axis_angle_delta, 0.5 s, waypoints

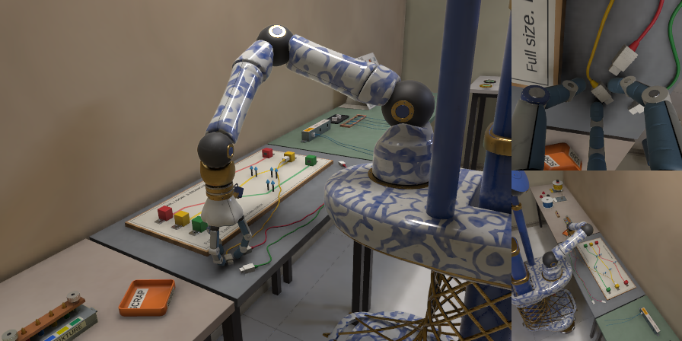R 347 332 18, 1 -1 -100, -96 29 -1, 31, tips 0 -24 146, 21 12 146, -20 12 146. Base. Camera -210 951 547, 55 -75 -37, -82 -57 -6

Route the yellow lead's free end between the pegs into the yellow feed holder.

position: 0.0 0.0 -0.5; gripper: 2.3; thumb: 0.0 0.5 0.0; index: -0.3 -0.2 0.0; middle: 0.3 -0.2 0.0
base: 0.0 0.0 0.0
